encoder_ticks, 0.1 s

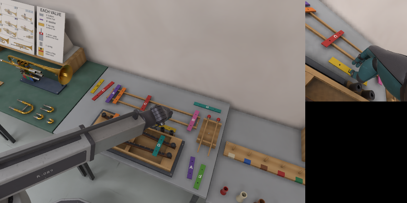R joints 10 74 199 29 -45 -44, 787 -54 52, -2 6 -100, 94 33 0, 16, tips 15 32 122, 23 63 123, 6 63 123, -9 31 79, -19 32 71. Torso joints 701. Base. Camera 263 -474 1000, 48 43 -76, 68 -74 1
2165,2887,199,2374,1534,1549,16,15,32,122,23,63,123,6,63,123,-9,31,79,-19,32,71,701,0,0,2048

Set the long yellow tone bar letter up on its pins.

2165,2878,200,2380,1548,1545,16,15,32,122,24,63,123,6,63,123,-9,31,77,-18,32,71,701,0,0,2048
